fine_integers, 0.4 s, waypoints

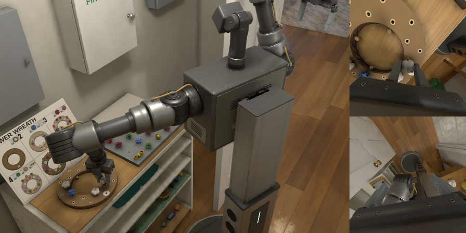R 29 -372 1486, 2 11 -99, -100 -7 -3, 110. L 280 502 907, 0 0 -100, -73 -68 0, 33. Base. Camera -736 764 2031, 67 -42 -62, -55 -83 -3
2941,-37211,148622,-22297,20804,908,11000,28012,50230,90727,-28789,12570,14,3294,0,0,0

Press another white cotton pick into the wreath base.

2964,-37249,148612,-22297,20804,909,11000,27993,50228,89576,-28765,12539,-39,2299,-4,0,2
